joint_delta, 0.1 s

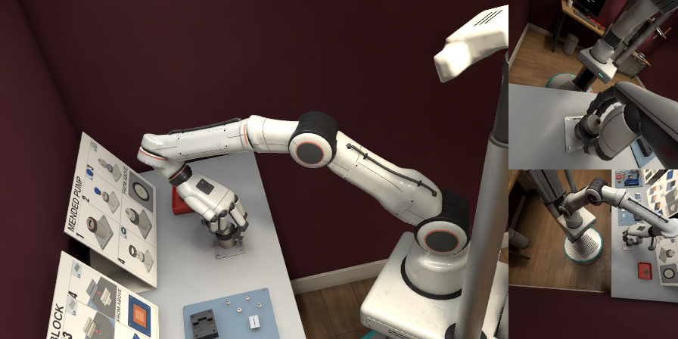R joints -17 47 58 -53 146 131, 592 166 60, 0 0 -100, -99 -13 0, 54, tips 16 28 176, 36 102 178, 9 105 178, -14 61 79, -31 60 72. Torso joints 423. Base. Camera -155 887 1069, 50 -60 -62, -82 -55 -14

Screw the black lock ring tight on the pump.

R500500498492506491509t501494500i499507500m500506500r500499502l500499502 B500500500
